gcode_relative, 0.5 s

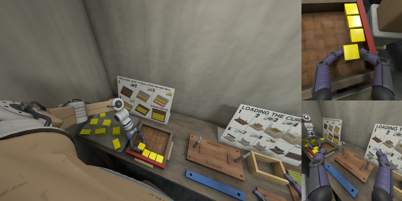R 360 -274 259, 63 77 -14, 77 -63 -1, 126, tips 0 -74 146, 0 74 147. L 289 254 41, -11 -60 -79, -99 -3 16, 41, tips 0 28 146, 0 -29 146. Base. Head 33 45. Camera 82 44 730, 59 39 -71, 55 -84 0

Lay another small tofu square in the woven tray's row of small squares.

T1 G91 G1 X0.1 Y-0.2 Z-0.1
T2 G91 G1 X-15.3 Y-2.1 Z7.0 A-0.3 B8.7 C0.0 S45.0
T2 M100 (thumb) 0.0 1.3 0.0
